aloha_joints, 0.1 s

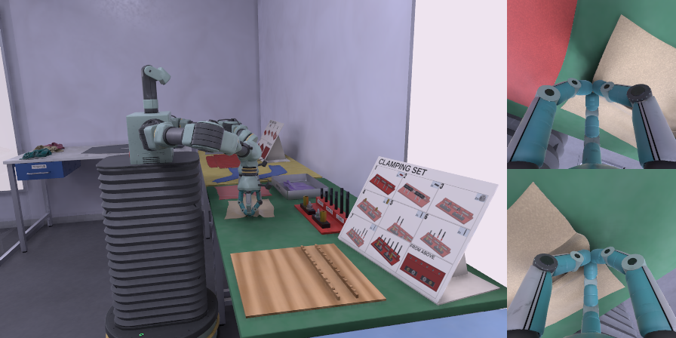R joints 101 62 -119 119 -124 93 14, 394 -352 19, -5 -12 -99, -96 -27 8, 1, tips 0 -8 144, 7 2 143, -9 4 144. L joints 87 -11 -94 79 123 -113 -89, 431 -131 45, 2 12 -99, 81 -58 -6, 2, tips 0 10 144, 7 -3 143, -8 -4 144. Torso joints 302. Base. Camera 175 -1733 486, 17 96 -20, 98 -18 -3
[1.514, -0.185, -1.645, 1.383, 2.155, -1.974, -1.547, 0.01, 0.000, 0.010, 0.144, 0.007, -0.003, 0.143, -0.008, -0.004, 0.144, 1.765, 1.077, -2.076, 2.084, -2.166, 1.627, 0.243, 0.00, 0.000, -0.008, 0.144, 0.007, 0.002, 0.143, -0.009, 0.004, 0.144, 0.302, 0.000, 0.000, 0.000]

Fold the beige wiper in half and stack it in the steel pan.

[1.514, -0.184, -1.645, 1.385, 2.155, -1.973, -1.546, 0.00, 0.000, 0.002, 0.139, -0.004, 0.002, 0.136, 0.004, 0.002, 0.136, 1.798, 1.086, -2.077, 2.102, -2.169, 1.650, 0.212, 0.00, 0.000, -0.001, 0.140, -0.006, -0.004, 0.135, 0.005, -0.003, 0.136, 0.302, 0.000, 0.000, 0.000]
